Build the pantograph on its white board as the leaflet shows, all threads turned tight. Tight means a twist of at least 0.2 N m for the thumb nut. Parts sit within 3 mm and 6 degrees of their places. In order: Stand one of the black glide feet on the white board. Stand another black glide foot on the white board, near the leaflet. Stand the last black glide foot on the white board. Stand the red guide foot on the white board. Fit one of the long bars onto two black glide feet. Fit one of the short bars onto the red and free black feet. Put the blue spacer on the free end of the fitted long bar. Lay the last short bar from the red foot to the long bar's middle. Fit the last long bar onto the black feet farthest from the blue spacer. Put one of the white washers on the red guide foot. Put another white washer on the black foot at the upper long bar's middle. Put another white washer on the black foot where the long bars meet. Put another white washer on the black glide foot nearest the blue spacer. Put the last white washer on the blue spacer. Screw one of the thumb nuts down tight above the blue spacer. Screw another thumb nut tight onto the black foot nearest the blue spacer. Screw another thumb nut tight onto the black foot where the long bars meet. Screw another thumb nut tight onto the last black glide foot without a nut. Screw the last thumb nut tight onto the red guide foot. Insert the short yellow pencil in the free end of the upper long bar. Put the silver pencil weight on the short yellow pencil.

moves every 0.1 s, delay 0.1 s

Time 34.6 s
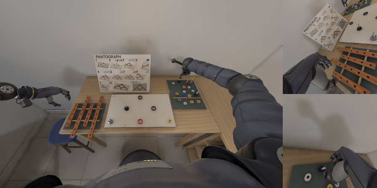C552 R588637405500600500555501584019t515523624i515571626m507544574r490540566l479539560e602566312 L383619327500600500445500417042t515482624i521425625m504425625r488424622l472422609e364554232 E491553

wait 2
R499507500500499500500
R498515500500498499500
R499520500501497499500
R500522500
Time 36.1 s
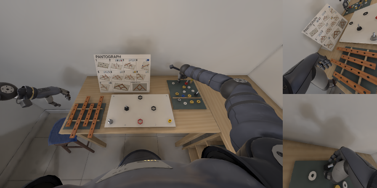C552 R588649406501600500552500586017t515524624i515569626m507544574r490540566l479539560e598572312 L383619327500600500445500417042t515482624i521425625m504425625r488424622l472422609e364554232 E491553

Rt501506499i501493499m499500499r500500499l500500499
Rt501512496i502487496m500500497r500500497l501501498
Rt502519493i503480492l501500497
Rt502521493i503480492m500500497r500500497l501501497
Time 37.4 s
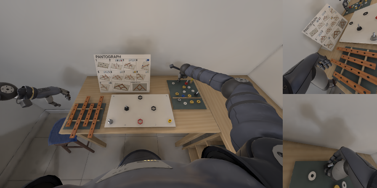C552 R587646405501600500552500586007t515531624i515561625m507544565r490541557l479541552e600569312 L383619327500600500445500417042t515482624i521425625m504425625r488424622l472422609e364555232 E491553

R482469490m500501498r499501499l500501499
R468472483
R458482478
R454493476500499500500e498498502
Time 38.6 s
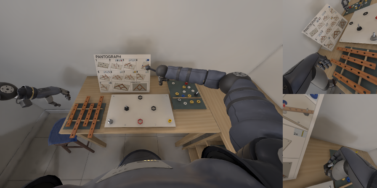C552 R535632378500600501550500586008t515531624i515561625m507545563r490542556l478542551e591567318 L383619327500600500445500417042t515482624i521425625m504425625r488424622l472422609e363555232 E491553

R453500475e471507510
R453499475e467507510
R454500475499499500500e465507509
R457501477e465507507
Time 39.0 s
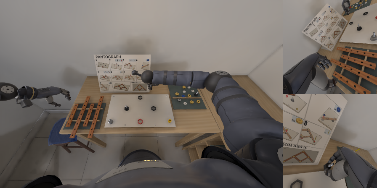C552 R515632366500600501549500587008t515531624i515561625m507545563r490542556l478542551e577570322 L383619327500600500445500417042t515482624i521425625m504425625r488424622l472422609e364555232 E491553

R467502483
R478503489
R489504494
R496504497
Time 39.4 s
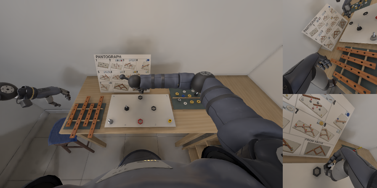C552 R502633360500600500549500587008t515531624i515561625m507545563r490542556l478542551e568573323 L383619327500600500445500417042t515482624i521425625m504425625r488424622l472422609e364554232 E491553

R499503499
R500502500
hold
hold
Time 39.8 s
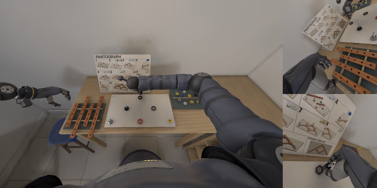C552 R501635359500600500549500587008t515531624i515561625m507545563r490542556l478542551e567573323 L383619327500600500445500417042t515482624i521425625m504425625r488424622l472422609e364554232 E491553

hold
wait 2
R499507500
R497515499
R496518498500501500500
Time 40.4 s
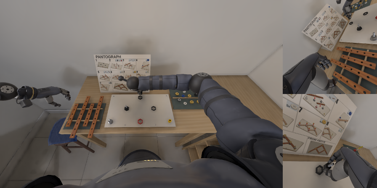C552 R501637359500600500549500587008t515531624i515561625m507545563r490542556l478542551e566575322 L383619327500600500445500417042t515482624i521425625m504425625r488424622l472422609e364555232 E491553

R497517499
R498513500
R499509499
R500507499e498500500
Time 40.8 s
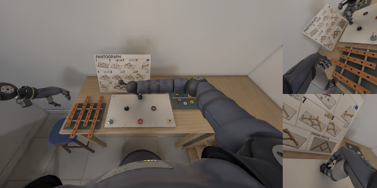C552 R499643359500600500550500587008t515531624i515561625m507545563r490542556l478542551e564578321 L383619327500600500445500417042t515482624i521425625m504425625r488424622l472422609e364554232 E491553

R500505500
R500504500
R500505500
R500504500
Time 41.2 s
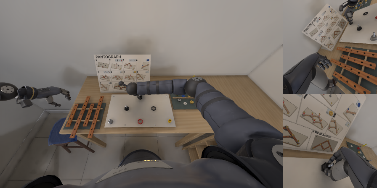C552 R499646359500600500550500587008t515531624i515561625m507545563r490542556l478542551e564579321 L383619327500600500445500417042t515482624i521425625m504425625r488424622l472422609e364555232 E491553

R501503500
R501502500
Rt501521493i504479492r500501499
hold
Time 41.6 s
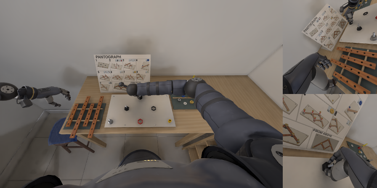C552 R499647359500600500550500587008t515531624i515561625m507545563r490542556l478542551e564579321 L383619327500600500445500417042t515482624i521425625m504425625r488424622l472422609e364555232 E491553

hold
Rt501511497i501489497
Rt501500500i499500500r500499500
Rt501498500i499501500
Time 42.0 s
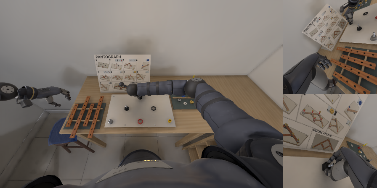C552 R499647359500600500550500587008t515530624i516562626m507545563r490543556l478542551e564579321 L383619327500600500445500417042t515482624i521425625m504425625r488424622l472422609e364555232 E491553

Rt500497500i499503500
Rt500497500i499503500
hold
Rt500499500i500502500m500500501r500500501l500500501
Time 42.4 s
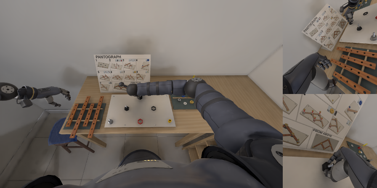C552 R500647359500600500550500587014t515526624i515565626m507545563r490542556l478542551e564579321 L383619327500600500445500417042t515482624i521425625m504425625r488424622l472422609e364555232 E491553

Rm500498504r500499502l500498504
Ri500501500m500497506r500499506l500499503
Ri500501500m500499505r500499504l501498505
Rm500500503l501500503
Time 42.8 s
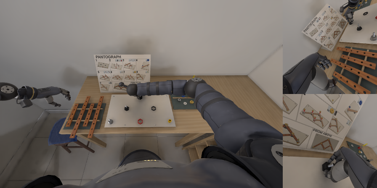C552 R500647359500600500550500587014t515526624i515567626m507543568r490540561l478540555e564579321 L383619327500600500445500417042t515482624i521425625m504425625r488424622l472422609e364555232 E491553

Rm500500502r500501504l500500503
Rm500500502l500500502
Rm499500502
Rm499500502r500500502
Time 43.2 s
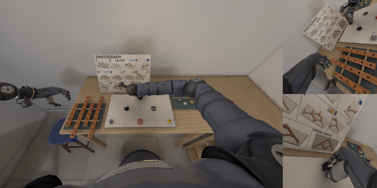C552 R499647359500600500550500587014t515526624i515567626m506543571r490541565l478540558e564579321 L383619327500600500445500417042t515482624i521425625m504425625r488424622l472422609e364555232 E491553

R500499500m500500502r500499501l501500501
R500493500m500500502
R501484500t500497500i500503500m500500502
R510473501500496500500l500499501
R520468501500491500500m500501502
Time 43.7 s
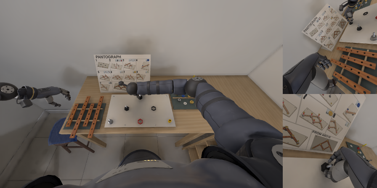C552 R500642359500600500549500587016t515525624i515569626m506543573r490540565l479540559e567576322 L383619327500600500445500417042t515482624i521425625m504425625r488424622l472422609e364555232 E491553

R530475502500486500500r500500501e541478499
R537486502500483500500e549480493
R540494502500482500500e550485487
R540499502500482500500
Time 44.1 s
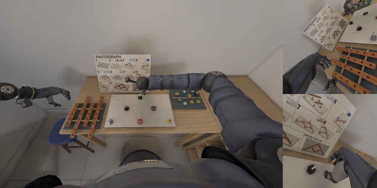C552 R514633360500600501528499596019t515523624i515571626m506544574r490540566l479539560e588568319 L383619327500600500445500417042t515482624i521425625m504425625r488424622l472422609e364555232 E491553

R540500503500482500500
R540500503500482500500
R540500502500482500500
R540500502500481500500e538485472
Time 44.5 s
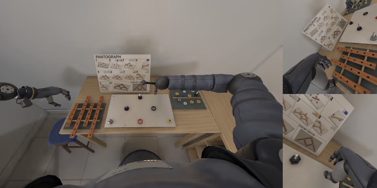C552 R532633361500600501501499600019t515523624i515571626m506544574r490540566l479539560e608563308 L383619327500600500445500417042t515482624i521425625m504425625r488424622l472422609e364555232 E491553

R540500503500481500500
R539500503500482500500
R539500503499482500500
R540500502499482500500
